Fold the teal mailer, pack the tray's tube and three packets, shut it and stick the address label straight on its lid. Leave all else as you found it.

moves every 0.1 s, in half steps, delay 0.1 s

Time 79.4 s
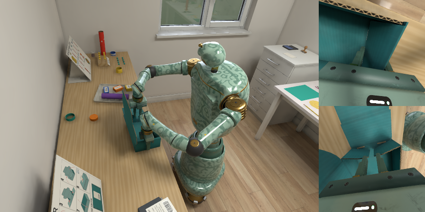C539 R477729508500600500595500532025e494682577 L495743453500600500532500405040e552689410

L503494490496500499490
L504492485496500499476
L504494485496500499500
L503496493
hold
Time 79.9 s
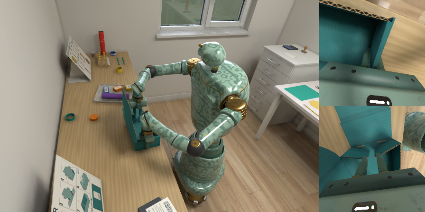C539 R476729508500600500595500532027e494682577 L496742451501600498532498405009e553688410

hold
hold
hold
hold
L499498496494498499500
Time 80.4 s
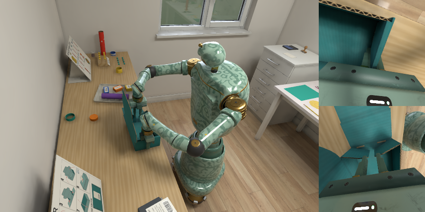C539 R476729508500600500595500532026e494682577 L496742451501600498532498405009e553688409

L499498496490498497500
L499500494487500496500
hold
L499504496500500500495
L500506498509498505500e515518492
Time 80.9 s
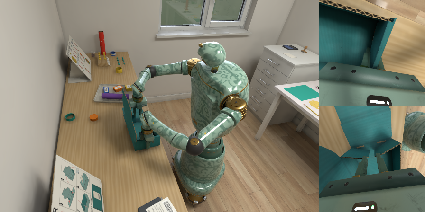C539 R476729508500600500595500532026e494682577 L496741451502600495532495406010e552687410

L500504498507498503500
hold
L500498500502500502500
L500498500
hold
hold
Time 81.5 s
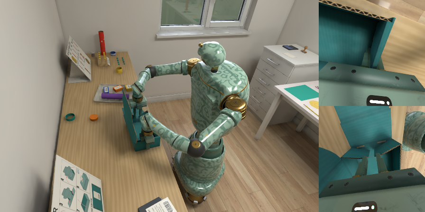C539 R476729508500600500595500532026e494682577 L496742451501600499532499405009e554689409

L492498499495500523507
L485498496487500546500
L481496495481500561507
L483496494482498557500
L485504496486498544507
